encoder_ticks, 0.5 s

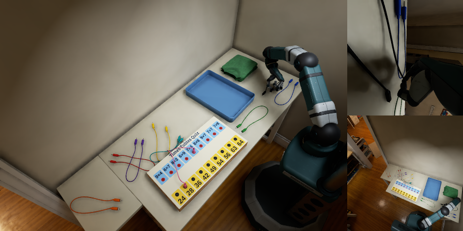R joints 40 54 70 113 119, 404 -258 35, -6 74 -67, -100 -8 0, 2, tips 18 35 107, 18 58 108, 6 45 63. Torso joints 486. Base. Camera 155 825 1098, 45 -41 -79, -75 -66 -8
2502,2665,2849,3332,3398,2,18,35,107,18,58,108,6,45,63,486,0,0,2048

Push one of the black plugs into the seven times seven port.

2503,2645,2863,3321,3394,0,20,53,95,22,41,97,6,45,63,486,0,0,2048
